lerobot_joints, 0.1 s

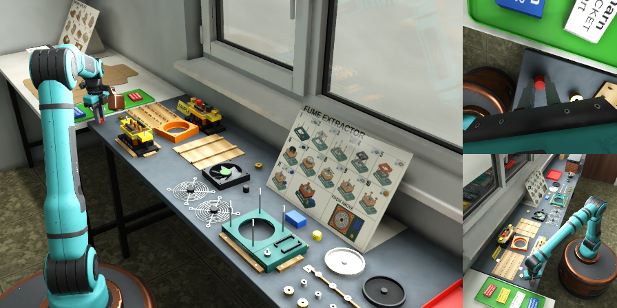R joints -77 19 94 0 66 121, 237 744 19, 0 0 -100, 69 72 0, 20. Base. Camera 180 -1197 894, 27 83 -49, 95 -32 -2
{"j1.pos": -76.7, "j2.pos": 19.4, "j3.pos": 94.3, "j4.pos": -0.1, "j5.pos": 65.9, "j6.pos": 120.6, "grip.pos": 18, "forward.pos": 0.0, "left.pos": 0.0, "turn_left.pos": 0.0}

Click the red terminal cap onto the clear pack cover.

{"j1.pos": -76.4, "j2.pos": 18.5, "j3.pos": 94.5, "j4.pos": -0.1, "j5.pos": 66.7, "j6.pos": 119.8, "grip.pos": 0, "forward.pos": -0.1, "left.pos": 0.1, "turn_left.pos": 0.0}
